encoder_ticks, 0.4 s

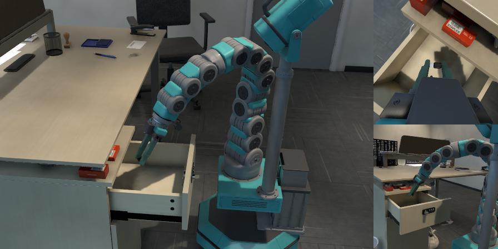R joints -41 -1 -4 28 4 14 9, 427 324 656, 44 27 -86, 52 -85 0, 30. Torso joints 139. Camera 176 1465 1450, 7 -87 -49, -100 -9 2
1580,2033,1998,2361,2095,2212,2154,30,139

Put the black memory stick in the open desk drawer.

1577,2051,2011,2404,2087,2137,2129,0,139
